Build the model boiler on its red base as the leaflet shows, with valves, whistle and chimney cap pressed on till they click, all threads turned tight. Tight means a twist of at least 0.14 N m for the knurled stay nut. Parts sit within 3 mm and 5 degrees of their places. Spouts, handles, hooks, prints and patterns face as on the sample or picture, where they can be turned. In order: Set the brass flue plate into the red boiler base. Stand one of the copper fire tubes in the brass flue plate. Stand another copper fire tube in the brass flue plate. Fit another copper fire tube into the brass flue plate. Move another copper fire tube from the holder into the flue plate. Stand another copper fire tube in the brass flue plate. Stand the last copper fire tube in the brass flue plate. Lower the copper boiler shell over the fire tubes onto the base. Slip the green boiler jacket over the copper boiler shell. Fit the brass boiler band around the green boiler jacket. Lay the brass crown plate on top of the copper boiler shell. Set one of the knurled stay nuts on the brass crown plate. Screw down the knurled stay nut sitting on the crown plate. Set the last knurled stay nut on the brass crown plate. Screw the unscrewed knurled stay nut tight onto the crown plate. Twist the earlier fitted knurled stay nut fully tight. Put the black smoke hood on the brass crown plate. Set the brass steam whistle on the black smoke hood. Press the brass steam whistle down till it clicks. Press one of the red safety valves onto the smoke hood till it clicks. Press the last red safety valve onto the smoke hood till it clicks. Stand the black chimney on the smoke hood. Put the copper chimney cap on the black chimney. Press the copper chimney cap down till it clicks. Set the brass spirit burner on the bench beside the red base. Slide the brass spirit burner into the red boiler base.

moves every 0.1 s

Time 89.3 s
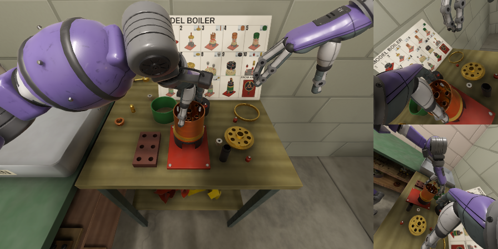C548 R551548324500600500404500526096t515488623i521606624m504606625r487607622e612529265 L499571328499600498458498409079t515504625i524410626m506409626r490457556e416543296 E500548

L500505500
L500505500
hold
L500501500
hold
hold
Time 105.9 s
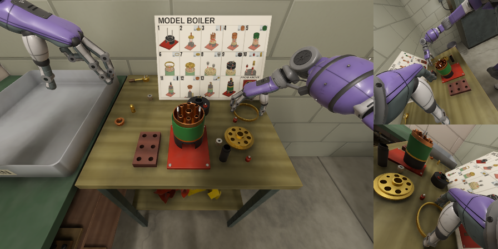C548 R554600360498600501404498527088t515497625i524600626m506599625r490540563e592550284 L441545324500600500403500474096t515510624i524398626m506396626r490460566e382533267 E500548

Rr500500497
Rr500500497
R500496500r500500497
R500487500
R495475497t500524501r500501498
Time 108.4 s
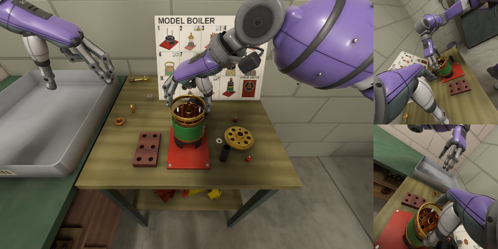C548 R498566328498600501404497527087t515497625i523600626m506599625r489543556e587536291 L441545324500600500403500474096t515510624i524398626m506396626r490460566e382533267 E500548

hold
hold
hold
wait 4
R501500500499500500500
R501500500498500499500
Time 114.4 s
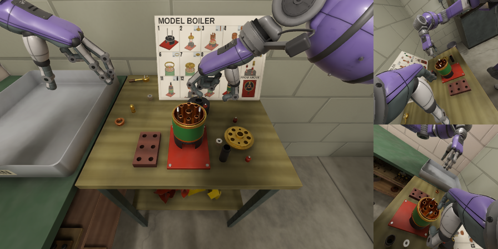C548 R514562328498600499401498517028t516516608i516575608m506544574r490540566e595535285 L441545324500600500403500474096t515510624i524398626m506396626r490460566e382533267 E500548

R542510502500493499500i500497499
R541515501500493499500
R536522501500493499500t501504499i501495498m500500499r500500499
R533528501500493499500t501503500i500499500m501500500r500501500e512506486
R525532501500494499500t500503499i500497499m500500499
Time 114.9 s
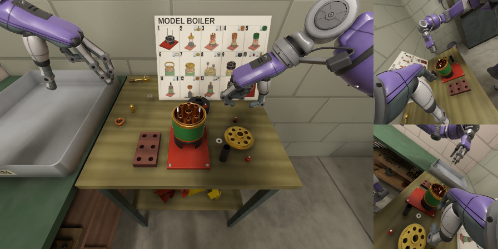C548 R534571329500600500400500504021t517521606i517571607m506544574r490540565e603539276 L441545324500600500403500474096t515510624i524398626m506396626r490460566e382533267 E500548

R518535501500494500500t500499500i500501501m500500501r500500501
R510535500500494500500t500500501
R506532500500495499500t500500501
R503526500500496499500t500501500
R501521500500497500500
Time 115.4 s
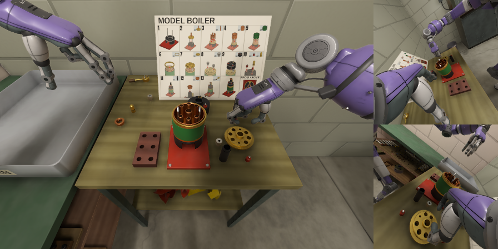C548 R540587329500600499400500495021t516522607i517572608m506544575r490540566e604545274 L441545324500600500403500474096t515510624i524398626m506396626r490460566e382533267 E500548

R500515500
R500512500500499500500
R500506500
hold
hold
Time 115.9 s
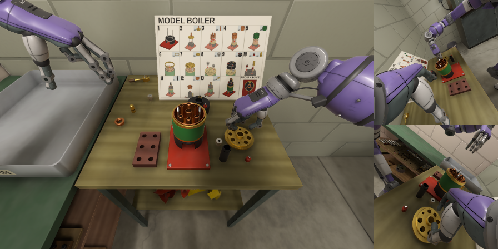C548 R540592329500600499400500493020t516522606i517572608m506544575r490540566e604547274 L441545324500600500403500474096t515510624i524398626m506396626r490460566e382533267 E500548

R500506500
R500512500
R500517500
R500516501501500500500
R500515500
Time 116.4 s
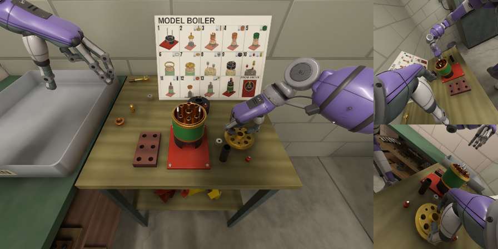C548 R540598329500600500400500493020t516522606i517572608m506544575r490540566e603549273 L441545324500600500403500474096t515510624i524398626m506396626r490460566e382533267 E500548

R499510500
R500506500
R500502500t500503500i500497500
Rt501505500i501495500
R500500500500501500500
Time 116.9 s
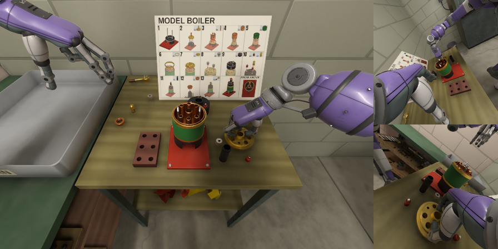C548 R540600329500600500400500493015t517525606i518568608m506544575r490540566e603551273 L441545324500600500403500474096t515510624i524398626m506396626r490460566e382533267 E500548

Ri500495500
Rt500502500i500495500
Rt500502500i499500500
Rt500500499i500499500
Rt501507497i502491496m500500498r500500498
Rt501516493i503482491m500500497r500500497
Rt503522489i505478486m500500497r500500497
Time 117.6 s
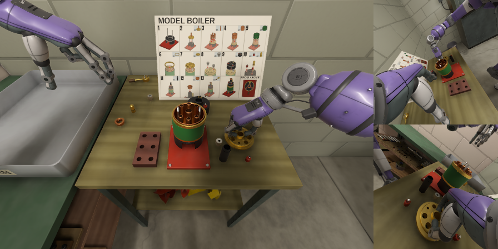C548 R540600329500600500400500494010t517529606i517564608m506544572r490540564e603551273 L441545324500600500403500474096t515510624i524398626m506396626r490460566e382533267 E500548

Rt502522489m500500497r500500497
Rt502523488i505477486m500500497r500500497
Rt502523488i505476485m500500497r500500497
R500499500m500500497r500500497
R500491499500502500500e503493499
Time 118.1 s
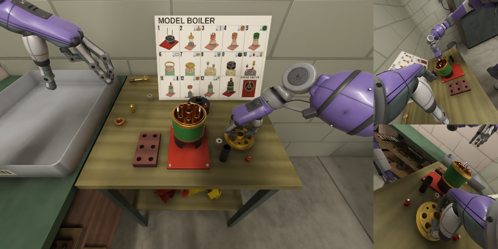C548 R540600329500600500400500494010t518529607i518564609m506544568r490540559e603550273 L441545324500600500403500474096t515510624i524398626m506396626r490460566e382533267 E500548

R500482499500506500500t502523487m500500497r500501497e505489498
R499470500500512500500e508486495
R499461501500516500500m500500497e510486492
R497459500500519500500m500501498r500501499e510484492
R495460500500520500500e508483494
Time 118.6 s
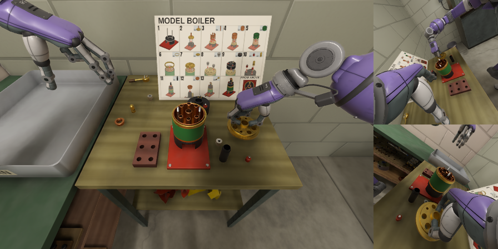C548 R539585329501600500402501519010t518529607i518564609m506544564r490542557e607544270 L441545324500600500403500474096t515510624i524398626m506396626r490460566e382533267 E500548

R491463500500519501500e506485496
R489464500500519501500e503487499
R484466500500520500500e500487503
R481468499500520500500e496486508
R476472499500520500500e493487512
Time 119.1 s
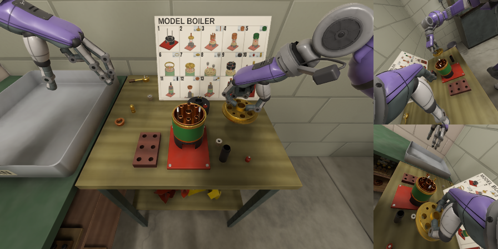C548 R531568329500600500414500551010t518529607i518564609m506545564r490542556e608537271 L441546324500600500403500474096t515510624i524398626m506396626r490460566e382533267 E500548

R472475499500519500500e488489517
R469480499500519500500e485490520
R466485498500520501500e480490523
R464488498500521501500e475491526
R464489498500520500500e472490527
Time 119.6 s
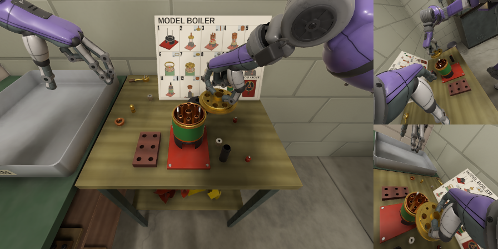C548 R515560328500600500437500578010t518529607i518564609m506545564r490542556e599532281 L441545324500600500403500474096t515510624i524398626m506396626r490460566e382533267 E500548

R464491498500520500500e467489528
R466492499500519500500e466489526
R468497499500518501500e466491523
R475503499500516500500
R484509499500511500500
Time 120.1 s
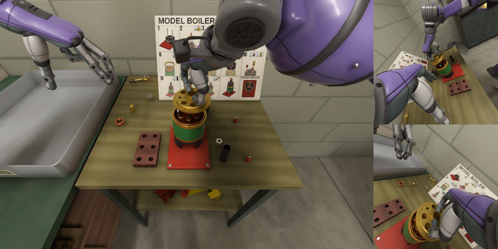C548 R500560328501600500463500593010t518529607i518564609m506545564r490542556e583528293 L441546324500600500403500474096t515510624i524398626m506396626r490460566e382533267 E500548

R493510499500505500500
R499507500
hold
hold
hold
hold
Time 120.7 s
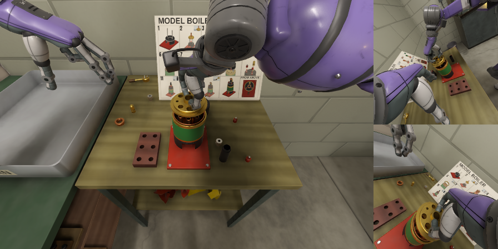C548 R499563328501600500465501594010t518529607i518564609m506545564r490542556e581529295 L441546324500600500403500474096t515510624i524398626m506396626r490460566e382533267 E500548

hold
R500498499
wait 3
R500498500500501501500
R501498500499503502500
R501499500498503502500
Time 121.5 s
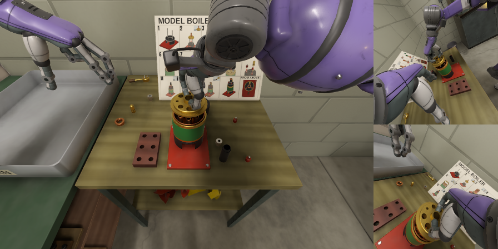C548 R499563328499600499468501595010t518529607i518564609m506545564r490542556e581530294 L441546324500600500403500474096t515510624i524398626m506396626r490460566e382533267 E500548

R501501500
R500503500
R500504500
R500504500
R500504499
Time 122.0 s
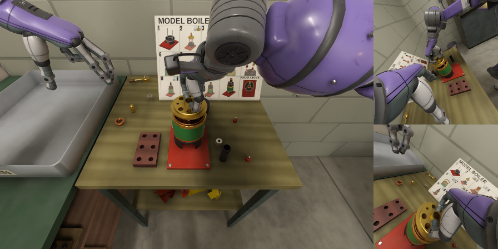C548 R499565328498600498468502595010t518529607i518564609m506545564r490542556e581531294 L441546324500600500403500474096t515510624i524398626m506396626r490460566e382533267 E500548

R500504499
R500503499
R500503500
R500503500
R500504500
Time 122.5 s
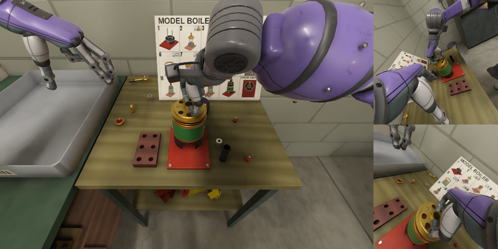C548 R499568328498600498468501595010t518529607i518564609m506545564r490542556e582533294 L441546324500600500403500474096t515510624i524398626m506396626r490460566e382533267 E500548

R500504500
R500504500
R500504499
R500502499
R500500500
hold
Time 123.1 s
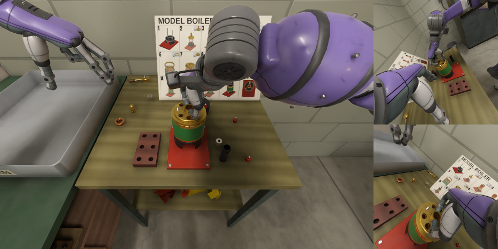C548 R499571328498600498468501595010t518529607i518564609m506545564r490542556e582534294 L441546324500600500403500474096t515510624i524398626m506396626r490460566e382533267 E500548

hold
R500501500500501500500t501513494i502487493 L502505507500496500500t500495501i500503500m500505500
Rt500500501i500499500 L505512514500492500500t500490501i500509500m500510500
R500501500500501500500t500499500i500501500 L508519523500487500500t500487500m500511499
Rt500498500i500502500 L509524529500483500500t500490500i500505499m500511500
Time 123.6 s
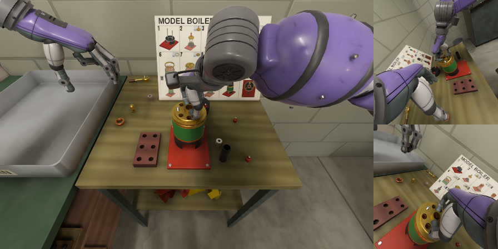C548 R499571328498600498470501595012t518528608i518565609m506545564r490542556e582535294 L443551330500600500408500462075t515498625i524408626m506407625r490460566e383535269 E500548

Rt500498500i500502500 L510526532500481500500t500490500i500507499m500512500
Rt500497500i500503500 L510527533500481500500t500488500i500509499m500512500
Rt499495499i499506499m500499504r500499504 L511526533501481500500t500489500i500509500m500512500
Rt499497499i498506499m500499507r500499505 L511527533501480500500t500490500i500511500m500512500
Rm500499507r500499505 L511527533501480500500t500491500i500512500m500507500e512505514
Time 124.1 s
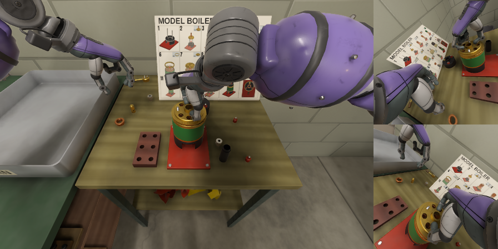C548 R499571328498600498470501595020t517523607i517572608m506543569r490541560e582535294 L448565347500600499426499433043t515482625i524422626m506427625r490460566e388540275 E500548

R500499500i500500499m500500506r500499505 L510527533501481500500t500492500i500511500m500505500
R500492499i500499500r500499504 L510526533501481500500t500497500i500506500m500503500
R501483499r500500503 L511527533501481500500i500501500m500501500
R505479499500498500500i500499500m500500501e504486498 L511527533501481500500t501493498i499504499m500504499r500500499
R512479500500495500500r500500501 L511527533501480500500t500498500i500501500m500501500r500500501
